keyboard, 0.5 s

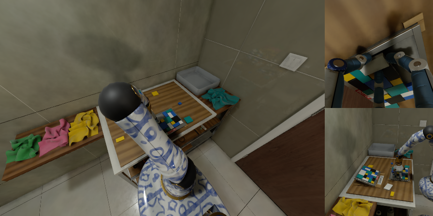R -72 663 437, 14 99 7, 47 -13 87, 30, tips 0 -23 147, 20 11 147, -21 12 147. Base. Head -30 48. Camera 710, 0 74 67, 100 0 0

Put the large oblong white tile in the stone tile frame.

> z28 thumb 0 -17 0 index 14 8 0 middle -14 8 0
